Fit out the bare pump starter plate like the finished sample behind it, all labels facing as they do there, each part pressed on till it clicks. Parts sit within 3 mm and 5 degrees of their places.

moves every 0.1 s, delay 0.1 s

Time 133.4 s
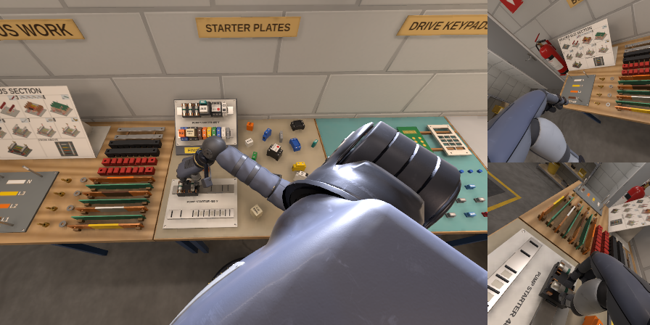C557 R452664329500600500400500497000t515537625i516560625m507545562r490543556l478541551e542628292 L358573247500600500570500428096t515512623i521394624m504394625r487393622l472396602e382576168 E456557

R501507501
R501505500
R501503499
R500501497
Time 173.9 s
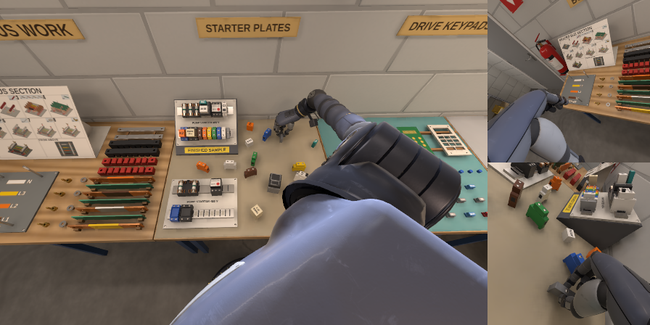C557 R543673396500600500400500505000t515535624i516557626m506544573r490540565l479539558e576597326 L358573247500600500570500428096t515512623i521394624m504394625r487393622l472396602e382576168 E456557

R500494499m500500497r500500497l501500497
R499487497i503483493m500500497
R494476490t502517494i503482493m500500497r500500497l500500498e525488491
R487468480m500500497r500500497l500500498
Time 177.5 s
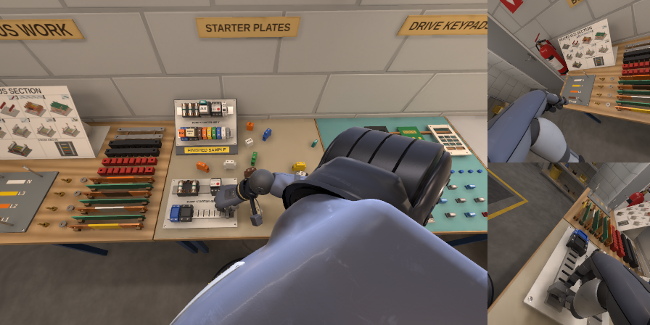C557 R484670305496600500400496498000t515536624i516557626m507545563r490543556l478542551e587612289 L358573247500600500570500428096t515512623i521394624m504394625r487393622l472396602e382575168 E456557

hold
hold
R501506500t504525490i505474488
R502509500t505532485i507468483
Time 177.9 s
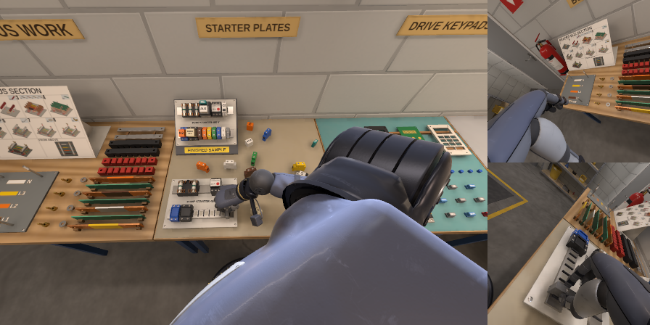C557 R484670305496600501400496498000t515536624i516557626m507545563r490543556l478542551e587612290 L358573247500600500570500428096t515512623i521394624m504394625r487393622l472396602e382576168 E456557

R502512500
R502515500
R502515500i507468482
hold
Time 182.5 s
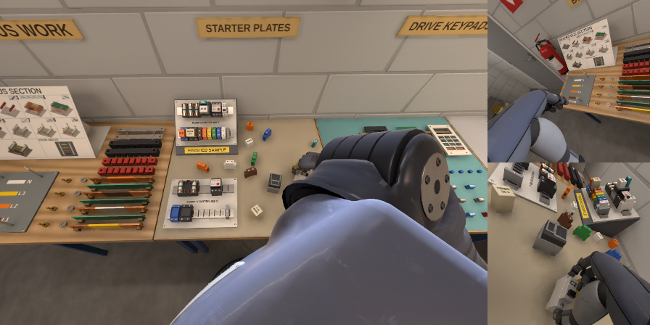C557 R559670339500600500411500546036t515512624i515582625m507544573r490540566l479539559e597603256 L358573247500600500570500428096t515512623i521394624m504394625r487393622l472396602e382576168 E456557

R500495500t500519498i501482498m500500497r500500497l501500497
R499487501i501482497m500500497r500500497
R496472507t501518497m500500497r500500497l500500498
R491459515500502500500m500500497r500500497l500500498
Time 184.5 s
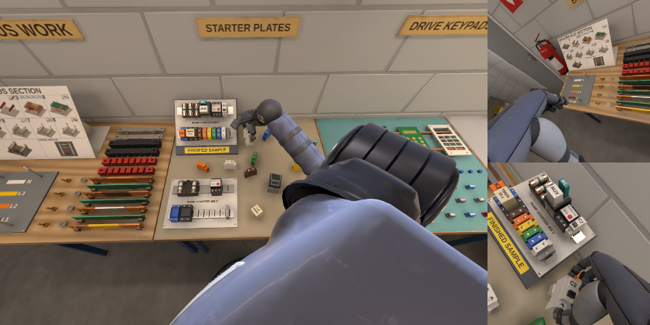C557 R502647374500600500462500593035t515513624i515580625m507545563r490543556l478542551e564623296 L358573247500600500570500428096t515512623i521394624m504394625r487393622l472396602e382575168 E456557

R474500453500513500500
R477501452500511500500
R479501451500510500500e491506477
R481502450500510499500e500502488
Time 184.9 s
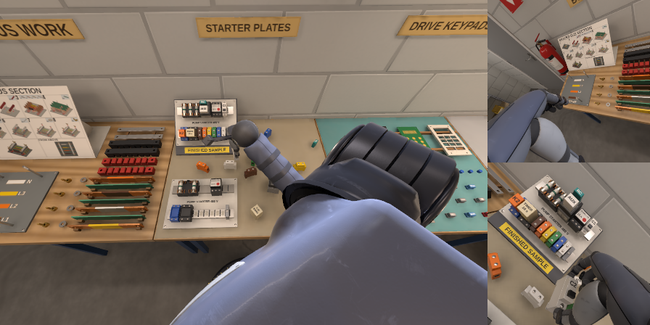C557 R490647355500600500481500598035t515513624i515580625m507545563r490543556l478542551e553629283 L358573247500600500570500428096t515512623i521394624m504394625r487393622l472396602e382575168 E456557

R485505453500509499500e504500492
R487507458499507500500e504499495
R491509468499505500500e503500495
R495510479499503500500e501501492
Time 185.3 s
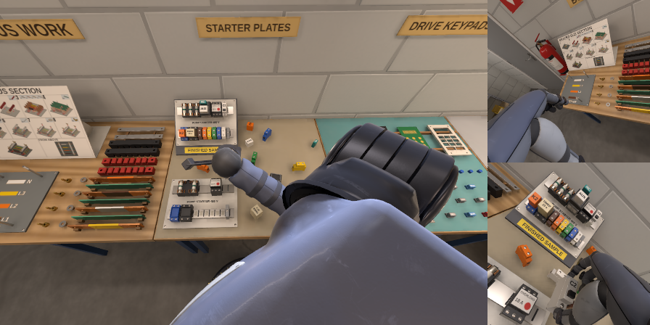C557 R483649335500600501494499600035t515513624i515580625m507545563r490543556l478542551e553629278 L358573247500600500570500428096t515512623i521394624m504394625r487393622l472396602e382575168 E456557

R497507490
R499503497
hold
hold
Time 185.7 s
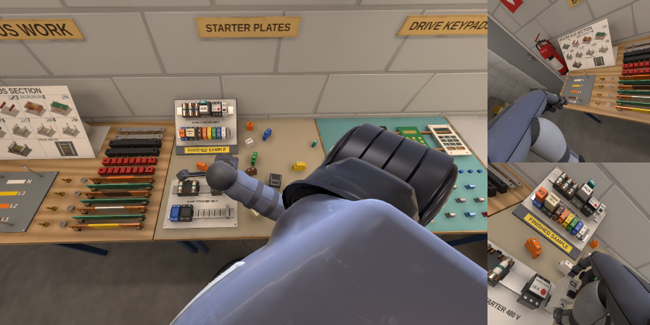C557 R481652329500600500497500600035t515513624i515580625m507545563r490543556l478542551e554629276 L358573247500600500570500428096t515512623i521394624m504394625r487393622l472396602e382575168 E456557

hold
R500499500
R500503500500501500500
R500512500500501501500
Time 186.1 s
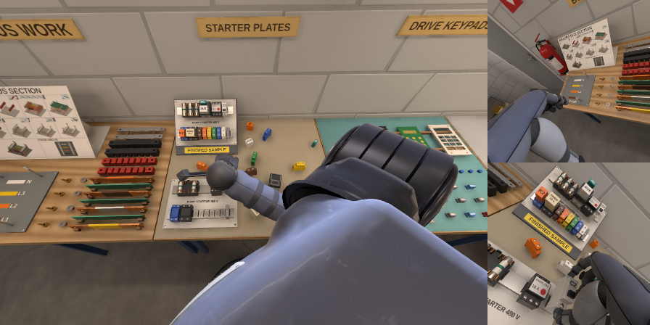C557 R481652330500600500497500600035t515513624i515580625m507545563r490543556l478542551e554629276 L358573247500600500570500428096t515512623i521394624m504394625r487393622l472396602e382575168 E456557

R500518500500501502500
R501520500
R500519500
R500519500
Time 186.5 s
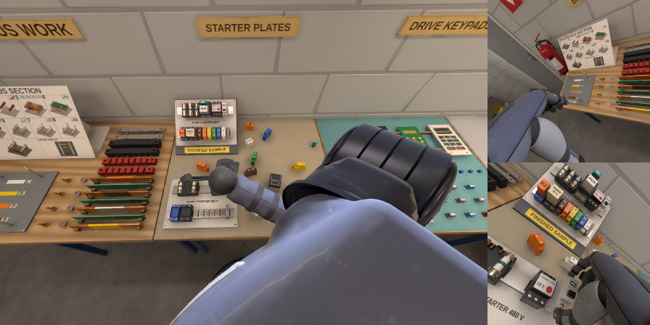C557 R481659330499600500498500600035t515513624i515580625m507545563r490543556l478542551e555629274 L358573247500600500570500428096t515512623i521394624m504394625r487393622l472396602e382575168 E456557

R500517500
R500513500
R500509500
R501508500e503499502
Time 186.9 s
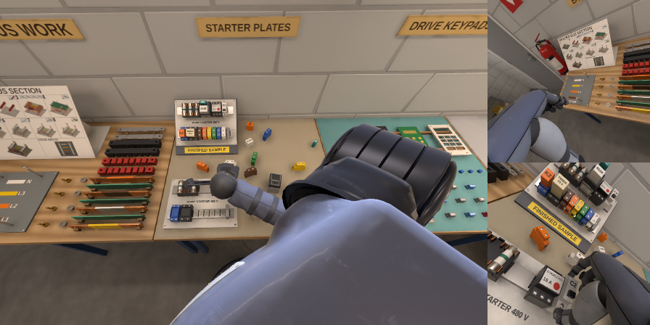C557 R481666330499600500498500600035t515513624i515580625m507545563r490543556l478542551e556629273 L358573247500600500570500428096t515512623i521394624m504394625r487393622l472396602e382575168 E456557

R501506500
R501504500
hold
hold
R501506500t502523497i502479497
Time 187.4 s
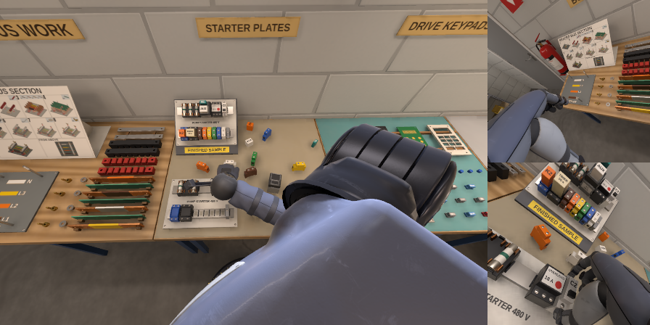C557 R481667330498600500498500600035t515513624i515580625m507545563r490543556l478542551e557628274 L358573247500600500570500428096t515512623i521394624m504394625r487393622l472396602e382576168 E456557

R502509500t503534493i503469493l500500501
R502512499t504536492i504467492
R502515499t504537491i504466491
R502515500t503536491
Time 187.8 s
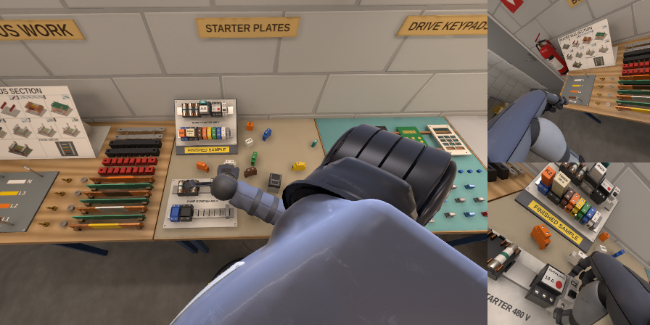C557 R481668330497600501498499600034t515513624i515580625m507545563r490543556l478542551e557628274 L358573247500600500570500428096t515512623i521394624m504394625r487393622l472396602e382576168 E456557

hold
hold
R502507500t502527495i503473495
R501501500t501509499i501491499
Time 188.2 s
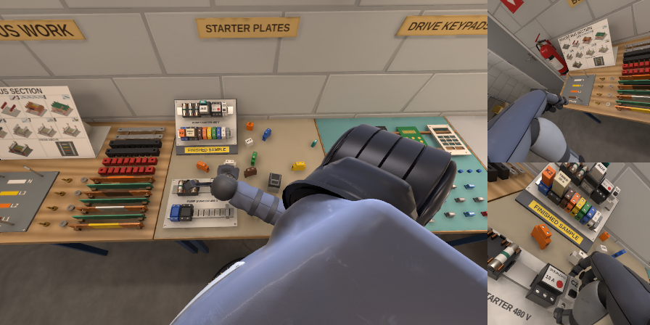C557 R481668331497600501498499600034t514514624i514580625m507545563r490543556l478542551e557628274 L358573247500600500570500428096t515512623i521394624m504394625r487393622l472396602e382576169 E456557

R500500501t500499500i500501500
R500498501t500498500i500502500
R501491500t500498500i500503500
R501482500t500497500i500504500
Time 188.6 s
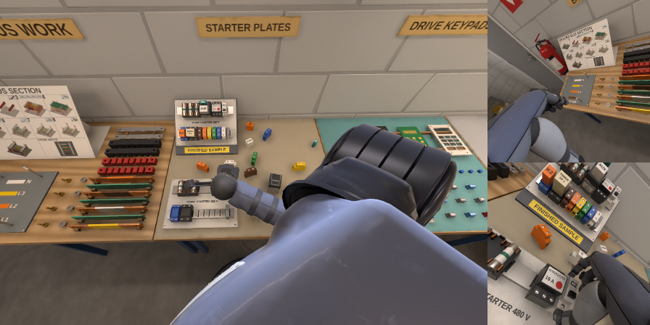C557 R481667330498600500498500600038t514511624i515582625m507545563r490543556l478542551e557628273 L358573247500600500570500428096t515512623i521394624m504394625r487393622l472396602e382575168 E456557

R502467502500499500500t500495500i500505500m500499505r500498503l500499501
R504457507500497499500t500497500i500503500m500498507r500497504l501497503e498500515
R512459519500493499500m500498508r500498506l500499504e508496525
R521469531500489500500t500506500i500494500m500500507r500499508l501499507e520492531
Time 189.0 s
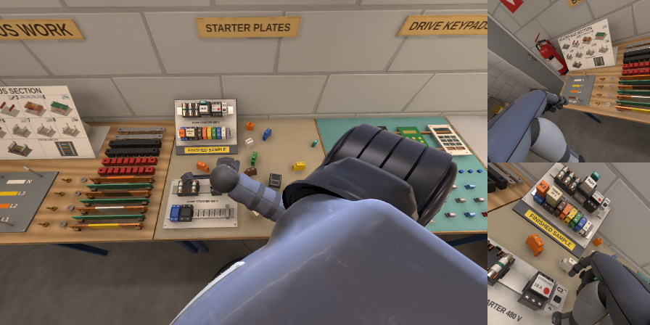C557 R482655331499600500497500600043t515507624i515587625m507544567r490541558l478540553e556629276 L358573247500600500570500428096t515512623i521394624m504394625r487393622l472396602e382575168 E456557

R527484539500486500500t500514500i500487500r500500506e532486530
R529496543500484500500i500487500
R530505544500483500500t501510500i501488500
R530509543500483500500t500508500i500490500
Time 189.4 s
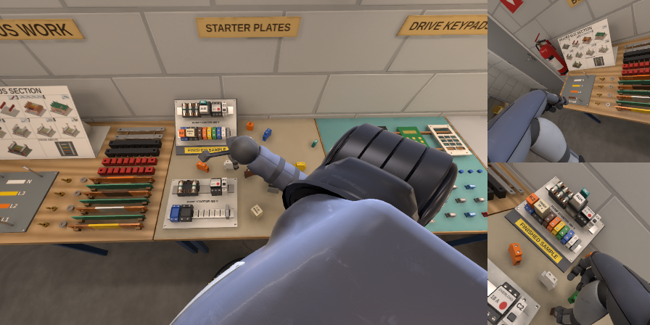C557 R492647346499600500477500597027t515518624i515576625m507543574r490540566l479539559e568623288 L358573247500600500570500428096t515512623i521394624m504394625r487393622l472396602e382575168 E456557

R529510542500484500500t500508500i500496500
R529511543500484500500t500502500i500496500
R529511543500484500500t500502500
R529511543500484500500t501502500i501496500
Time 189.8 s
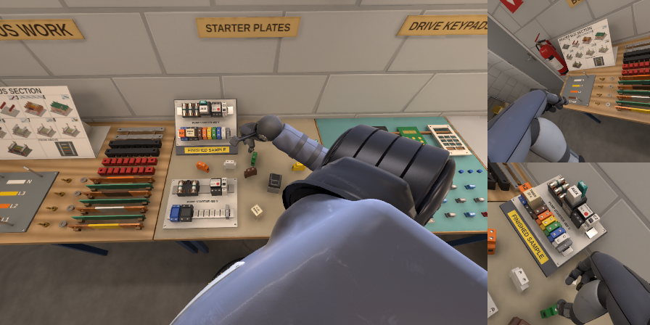C557 R505651364500600499454501589015t515526624i515568625m507543574r490540566l479539559e582612298 L358573247500600500570500428096t515512623i521394624m504394625r487393622l472396602e382576168 E456557

R529511542500484500500t501513497i502487497m500500498r500500498l500500498
R528511540501484500500t500502500i500498500m499500500r499500500l501500500
R525510537501486501500i499503501r500500501l500500501
R522510533500488500500r500500501l500500501
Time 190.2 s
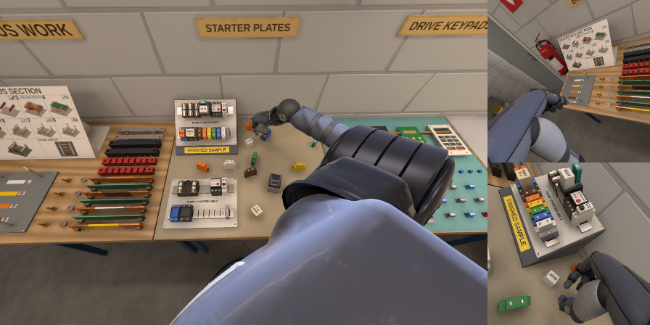C557 R517655382501600499434501576003t516533623i516559624m507543573r490540565l479539558e590599309 L358573247500600500570500428096t515512623i521394624m504394625r487393622l472396602e382576168 E456557

R519510528500489500500t500497501
R515510523501491500500
R511510516501494500500
R507508510500496500500i500501500
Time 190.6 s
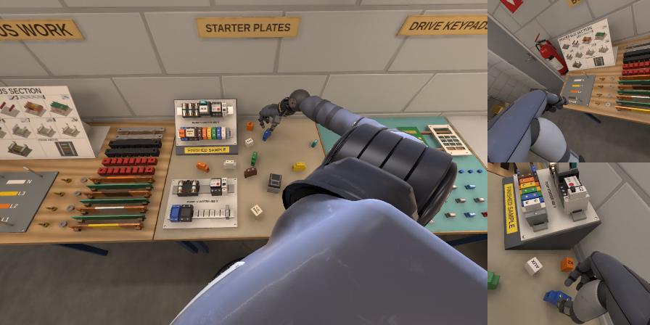C557 R525660395500600500423500564012t515528624i515565626m506544574r490540566l479539560e589594317 L358573247500600500570500428096t515512623i521394624m504394625r487393622l472396602e382576168 E456557

R503505504500497500500
hold
hold
hold
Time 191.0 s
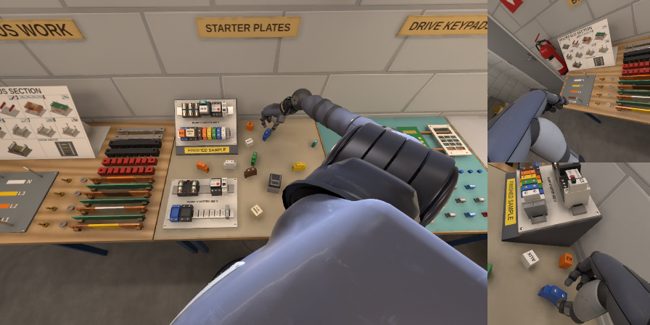C557 R527662398500600500421500561012t515527625i516565626m506544574r490540566l479539560e586595319 L358573247500600500570500428096t515512623i521394624m504394625r487393622l472396602e382576168 E456557

R500510500
R500519500t500505500i500495500
R500518500499501501500t500506500
R500509501t500506500i500494500
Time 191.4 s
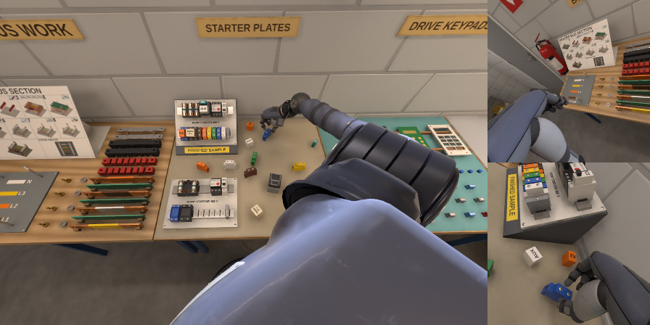C557 R527667398500600500421500561009t515529625i516563626m506544574r490540566l479539560e585597318 L358573247500600500570500428096t515512623i521394624m504394625r487393622l472396602e382576168 E456557

R500504500500500500500t500505500i500494500
R501503499t500503499i500496499
Rt501509497i502491497m500500498r500500498l500500499
Rt502515495i503485494m500500497r500500497l501500497
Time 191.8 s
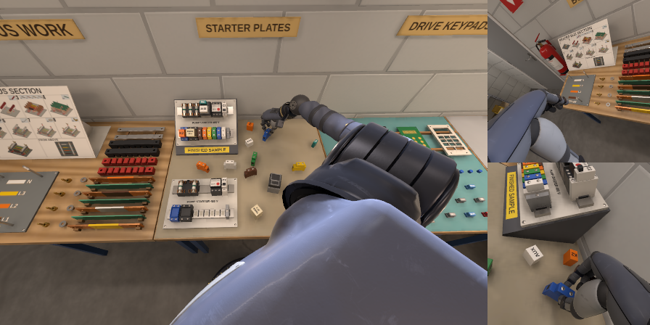C557 R527668398500600500421500561004t515533625i515560626m506544574r490540566l479539560e583598319 L358573247500600500570500428096t515512623i521394624m504394625r487393622l472396602e382576168 E456557

Rt502517494i503483493r500500497
Rt502517494i503482493m500500497r500500497l501501497
R500500499m500500497r500500497
R500496499m500500497r500500497l500500498
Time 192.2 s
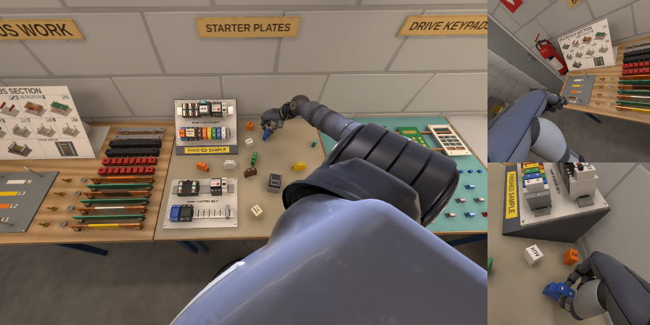C557 R527669398500600500421500561003t515534624i516559625m506544571r490540562l479540556e583598318 L358573247500600500570500428096t515512623i521394624m504394625r487393622l472396602e382576168 E456557

R499489497m500500497r500500497l500500498
R495474490500498500500
R489464480500496500500m501500497r500501497l500501498
R483466470500493500500
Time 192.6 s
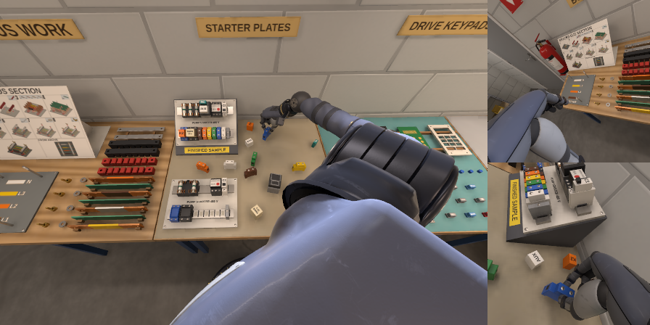C557 R526661395500600500420500560003t515534624i517559625m506544567r490540559l479540554e587595318 L358573247500600500570500428096t515512623i521394624m504394625r487393622l472396602e382575167 E456557

R479475461500492500500m500500497l500501498
R476483457500491500500m500500497r500501498
R475488457500491500500
R475492457499491500500
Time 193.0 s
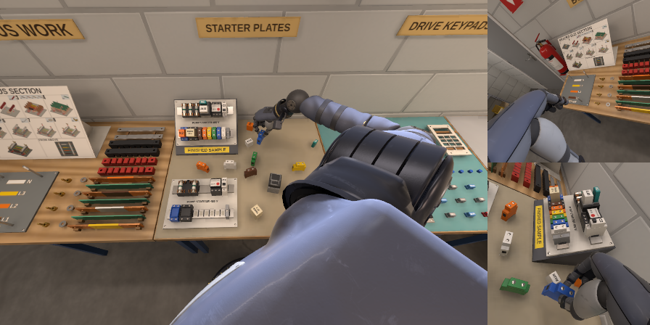C557 R517652379500600500413500550003t515534624i517559626m507544564r490541557l478541552e594589315 L358573247500600500570500428096t515512623i521394624m504394625r487393622l472396602e382576168 E456557

R475495455499490500500m500501499r499502499l500501499
R475495454499490500500
R475495455500491501500
R475495455500491501500
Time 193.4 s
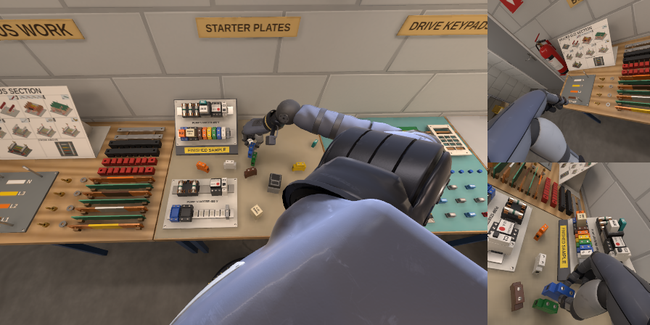C557 R506649360500600500407500537003t515534624i517559626m507545562r490543556l478542551e596589312 L358573247500600500570500428096t515512623i521394624m504394625r487393622l472396602e382576168 E456557

R475495455500490500500
R475494456499490500500
R475495456499490500500
R475495456500491500500t503517494
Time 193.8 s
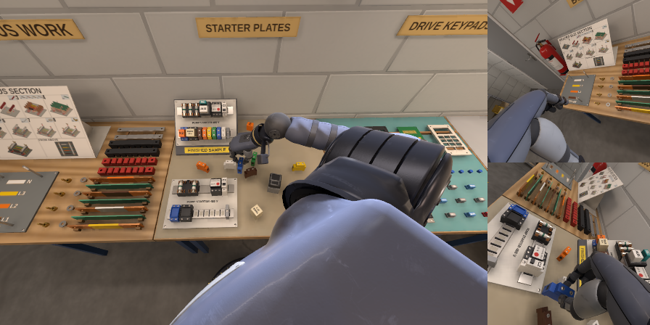C557 R495647341500600500403500524003t515534624i517559626m507545562r490543556l478542551e594593311 L358573247500600500570500428096t515512623i521394624m504394625r487393622l472396602e382576168 E456557

R475495455500491500500
R475497455499491501500e483524493
R476501455499490501500
R476508456500490500500
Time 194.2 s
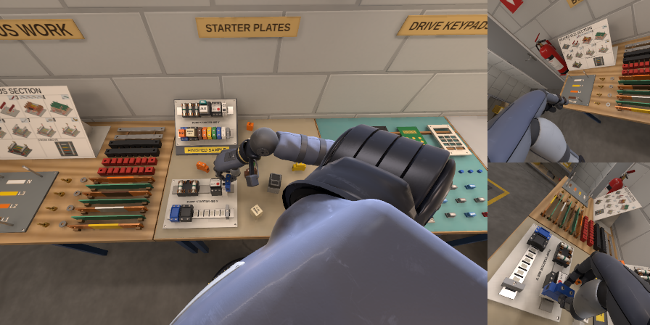C557 R485646322500600500401500511003t516534624i517559626m507545562r490543556l478542551e588601309 L358573247500600500570500428096t515512623i521394624m504394625r487393622l472396602e382575168 E456557

R478515460500491500500
R482525468500494500500
R488532478500496500500
R494530488
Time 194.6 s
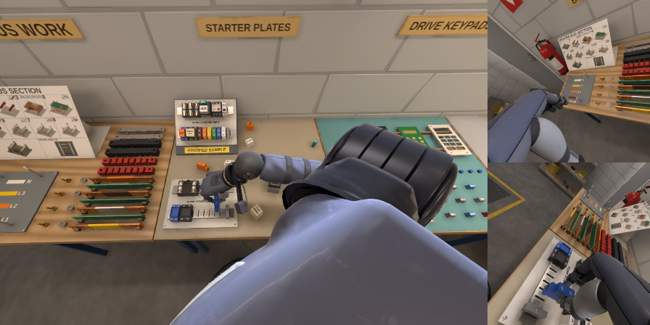C557 R476653306500600501400500499003t516534624i517559626m507545562r490543556l478542551e580611304 L358573247500600500570500428096t515512623i521394624m504394625r487393622l472396602e382575168 E456557

R499523496
R501512500
R501504500
R500500500500499500500
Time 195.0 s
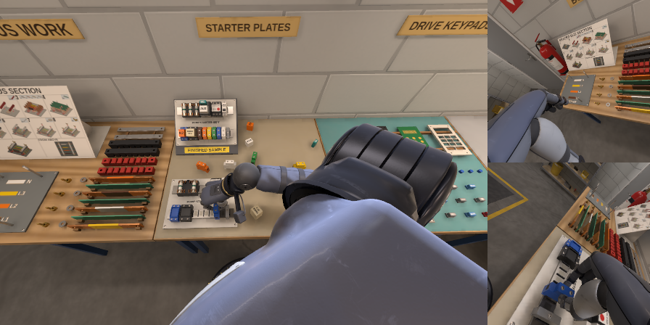C557 R475662304500600500400500498003t516534624i517559626m507545562r490543556l478542551e578614300 L358573247500600500570500428096t515512623i521394624m504394625r487393622l472396602e382575168 E456557

hold
hold
R500503501500503502500
R500506502501505503500
